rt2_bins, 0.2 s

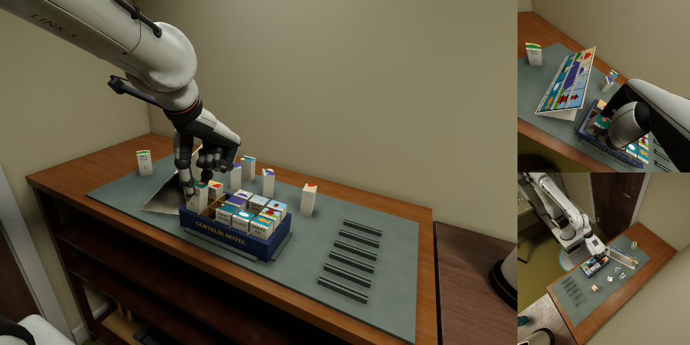R 500 87 119, -9 6 -99, 100 1 -9, 13, tips 21 42 176, 22 88 178, 10 64 89, -14 60 80, -31 59 73. Base. Camera 80 -277 436, 79 40 -46, 47 -88 5

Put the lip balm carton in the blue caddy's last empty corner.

0 125 131 114 119 119 129 255 128 128 128 128 128 128 128 128 128 128 128 128 128 128 128 128 128 128
